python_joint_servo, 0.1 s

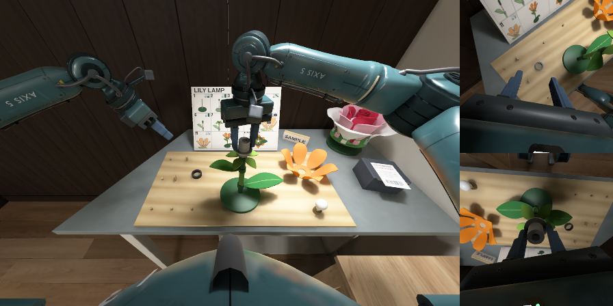R joints 99 20 -82 94 -81 100 -121, 439 -37 254, 1 0 -100, -29 96 0, 39. L joints 95 57 -82 103 -82 73 -5, 513 206 246, 29 -37 -88, -77 -64 1, 55. Torso joints 428. Base. Head 0 42. Camera 113 0 513, 74 0 -67, 0 -100 0
right.servo_j([1.731, 0.352, -1.428, 1.638, -1.411, 1.750, -2.120])
right.gripper.move(0.039)
left.servo_j([1.656, 1.002, -1.439, 1.790, -1.429, 1.274, -0.083])
left.gripper.move(0.055)
torso.move(0.428)
base.move(0.000, 0.000, 0.000)
head.move(0.001, 0.733)

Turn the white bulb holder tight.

right.servo_j([1.730, 0.353, -1.428, 1.637, -1.411, 1.750, -2.122])
right.gripper.move(0.021)
